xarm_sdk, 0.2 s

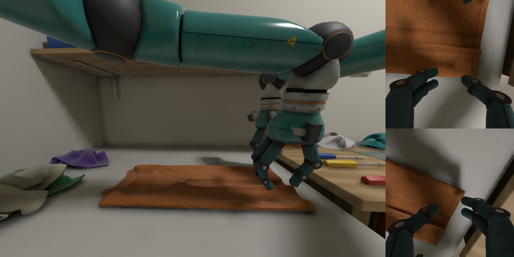R 588 -236 827, 1 -1 -100, 39 -92 1, 40, tips 0 -29 145, 12 28 146, -12 28 146. L 440 -184 829, 17 1 -99, -2 -100 -1, 40, tips 0 29 145, 12 -28 147, -12 -28 146. Base. Head 0 9. Camera 189 0 975, 99 0 -15, 0 -100 0
right.set_servo_cartesian([588.1, -236.0, 826.8, 179.4, -0.4, 23.0])
right.set_gripper_position(272)
right.move_thumb(0.0, -29.2, 145.5)
right.move_index(11.5, 28.3, 146.2)
right.move_middle(-11.5, 28.2, 146.4)
left.set_servo_cartesian([439.6, -184.4, 829.1, -179.4, -9.9, -1.3])
left.set_gripper_position(272)
left.move_thumb(0.0, 29.2, 145.4)
left.move_index(11.5, -28.4, 146.6)
left.move_middle(-11.5, -28.1, 146.4)
base.move(0.0, 0.0, 0.0)
head.move(0.0, 8.6)

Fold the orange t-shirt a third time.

right.set_servo_cartesian([588.1, -231.9, 818.6, 179.4, -0.4, 15.0])
right.set_gripper_position(270)
right.move_index(11.5, 28.4, 146.3)
right.move_middle(-11.5, 28.2, 146.5)
left.set_servo_cartesian([442.7, -195.7, 817.7, -179.4, -9.8, -1.8])
left.set_gripper_position(271)
left.move_thumb(0.0, 29.0, 145.3)
left.move_index(11.5, -28.0, 146.5)
left.move_middle(-11.5, -28.2, 146.4)
base.move(-0.2, 0.0, 0.0)
